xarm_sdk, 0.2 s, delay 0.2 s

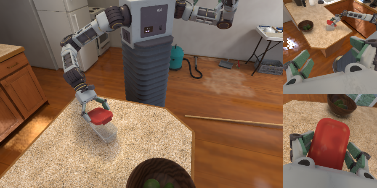R 477 -555 136, 74 21 -63, 28 -96 1, 97. L 420 95 548, 9 -74 -67, -91 -34 25, 112. Camera 1057 -639 714, -67 38 -63, 50 87 0
right.set_servo_cartesian([476.6, -554.7, 136.5, 179.2, -50.6, 16.6])
right.set_gripper_position(736)
left.set_servo_cartesian([419.9, 95.2, 547.6, 159.0, -44.6, -54.5])
left.set_gripper_position(850)

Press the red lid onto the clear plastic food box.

right.set_servo_cartesian([477.5, -551.2, 109.3, 179.9, -50.2, 16.6])
right.set_gripper_position(622)
left.set_servo_cartesian([419.8, 95.3, 547.6, 159.1, -44.6, -54.6])
